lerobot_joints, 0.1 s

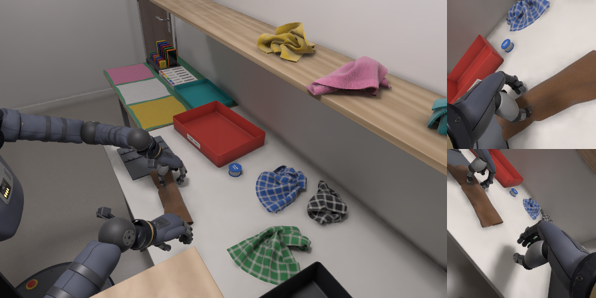R joints 60 79 -59 123 67 -52 22, 505 -289 903, 17 1 -99, 89 43 16, 23, tips 15 28 124, 20 65 125, 4 66 125, -12 66 122, -27 68 110. L joints 61 12 -59 91 32 -97 58, 580 4 833, -12 0 -99, -99 0 12, 42, tips 16 -18 125, 24 -75 126, 6 -75 125, -9 -40 66, -21 -39 59. Torso joints 587. Base. Camera 429 -760 1588, 33 71 -62, 91 -42 1
{"right_j1.pos": 60.1, "right_j2.pos": 78.8, "right_j3.pos": -58.6, "right_j4.pos": 123.3, "right_j5.pos": 67.5, "right_j6.pos": -52.0, "right_j7.pos": 21.8, "right_grip.pos": 24, "right_thumb_x.pos": 15.0, "right_thumb_y.pos": 27.6, "right_thumb_z.pos": 124.1, "right_index_x.pos": 20.5, "right_index_y.pos": 65.4, "right_index_z.pos": 125.0, "right_middle_x.pos": 3.8, "right_middle_y.pos": 65.7, "right_middle_z.pos": 125.4, "right_ring_x.pos": -12.5, "right_ring_y.pos": 66.4, "right_ring_z.pos": 121.8, "right_little_x.pos": -27.5, "right_little_y.pos": 68.0, "right_little_z.pos": 109.6, "left_j1.pos": 60.6, "left_j2.pos": 11.9, "left_j3.pos": -59.4, "left_j4.pos": 90.7, "left_j5.pos": 31.8, "left_j6.pos": -96.5, "left_j7.pos": 57.9, "left_grip.pos": 44, "left_thumb_x.pos": 15.5, "left_thumb_y.pos": -18.2, "left_thumb_z.pos": 124.7, "left_index_x.pos": 23.7, "left_index_y.pos": -75.1, "left_index_z.pos": 125.7, "left_middle_x.pos": 6.3, "left_middle_y.pos": -75.1, "left_middle_z.pos": 125.2, "left_ring_x.pos": -9.4, "left_ring_y.pos": -40.0, "left_ring_z.pos": 65.5, "left_little_x.pos": -21.5, "left_little_y.pos": -38.7, "left_little_z.pos": 59.1, "t1.pos": 586.6, "forward.pos": 0.0, "left.pos": 0.0, "turn_left.pos": 0.0}

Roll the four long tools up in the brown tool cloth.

{"right_j1.pos": 60.4, "right_j2.pos": 77.2, "right_j3.pos": -58.6, "right_j4.pos": 123.3, "right_j5.pos": 65.9, "right_j6.pos": -53.7, "right_j7.pos": 24.3, "right_grip.pos": 40, "right_thumb_x.pos": 15.0, "right_thumb_y.pos": 19.6, "right_thumb_z.pos": 124.1, "right_index_x.pos": 21.5, "right_index_y.pos": 73.4, "right_index_z.pos": 125.0, "right_middle_x.pos": 3.8, "right_middle_y.pos": 73.7, "right_middle_z.pos": 125.4, "right_ring_x.pos": -12.5, "right_ring_y.pos": 74.4, "right_ring_z.pos": 121.8, "right_little_x.pos": -27.5, "right_little_y.pos": 77.0, "right_little_z.pos": 109.6, "left_j1.pos": 61.0, "left_j2.pos": 11.9, "left_j3.pos": -59.0, "left_j4.pos": 90.7, "left_j5.pos": 32.1, "left_j6.pos": -96.9, "left_j7.pos": 57.7, "left_grip.pos": 41, "left_thumb_x.pos": 14.5, "left_thumb_y.pos": -19.8, "left_thumb_z.pos": 124.7, "left_index_x.pos": 23.7, "left_index_y.pos": -74.1, "left_index_z.pos": 125.7, "left_middle_x.pos": 6.3, "left_middle_y.pos": -74.2, "left_middle_z.pos": 125.2, "left_ring_x.pos": -9.5, "left_ring_y.pos": -40.3, "left_ring_z.pos": 65.5, "left_little_x.pos": -21.3, "left_little_y.pos": -38.7, "left_little_z.pos": 59.1, "t1.pos": 586.6, "forward.pos": 0.0, "left.pos": 0.0, "turn_left.pos": 0.0}
